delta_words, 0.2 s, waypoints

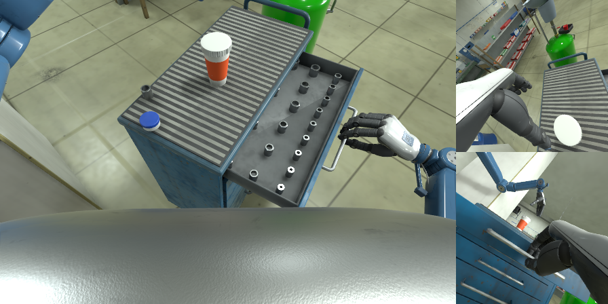R 393 692 465, -70 58 41, -50 -82 30, 5, tips 22 58 176, 30 84 178, 5 85 178, -17 87 172, -39 82 155. L -64 311 705, 0 100 0, 1 0 -100, 136, tips 22 15 175, 30 -148 177, 6 -149 178, -18 -149 173, -40 -147 146. Camera 1465, 0 86 51, 100 0 0

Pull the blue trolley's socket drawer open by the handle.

R right 2 tipaway 0 close 1t500499500i500501500m500501500r500500499l500500500 L left 20 down 13 near 14 cw 1 close 7t500492501i500508501m500508500r500508500l500506503
